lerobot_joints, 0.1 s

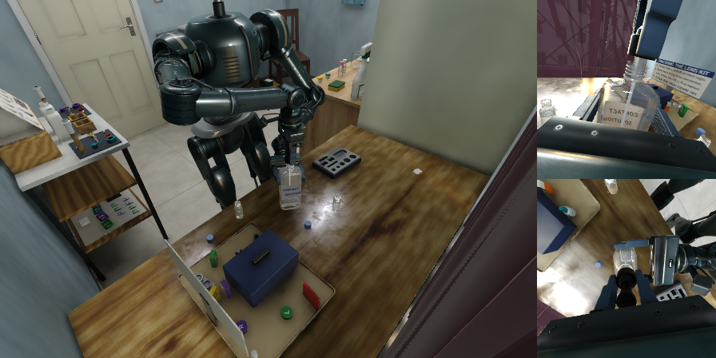R joints 93 33 -103 109 -91 79 -162, 411 -106 220, 0 -1 -100, -84 54 0, 31. L joints 35 18 -94 92 -70 -45 -69, 420 -114 137, 75 -66 0, -66 -75 -1, 75. Torso joints 452. Base. Camera 854 -678 744, -53 55 -65, 75 66 -5
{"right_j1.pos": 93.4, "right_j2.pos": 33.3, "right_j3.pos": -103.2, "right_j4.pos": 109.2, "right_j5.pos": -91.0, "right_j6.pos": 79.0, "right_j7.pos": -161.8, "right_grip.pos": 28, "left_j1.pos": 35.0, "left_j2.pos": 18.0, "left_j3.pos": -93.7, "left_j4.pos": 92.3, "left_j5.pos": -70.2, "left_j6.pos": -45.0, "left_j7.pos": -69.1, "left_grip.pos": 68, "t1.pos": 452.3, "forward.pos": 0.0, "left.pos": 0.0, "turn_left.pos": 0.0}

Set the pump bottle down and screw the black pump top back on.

{"right_j1.pos": 93.1, "right_j2.pos": 33.3, "right_j3.pos": -103.4, "right_j4.pos": 109.1, "right_j5.pos": -91.4, "right_j6.pos": 78.8, "right_j7.pos": -161.8, "right_grip.pos": 23, "left_j1.pos": 35.0, "left_j2.pos": 17.9, "left_j3.pos": -93.7, "left_j4.pos": 92.3, "left_j5.pos": -70.2, "left_j6.pos": -44.9, "left_j7.pos": -69.1, "left_grip.pos": 64, "t1.pos": 452.2, "forward.pos": 0.0, "left.pos": -0.1, "turn_left.pos": 0.0}
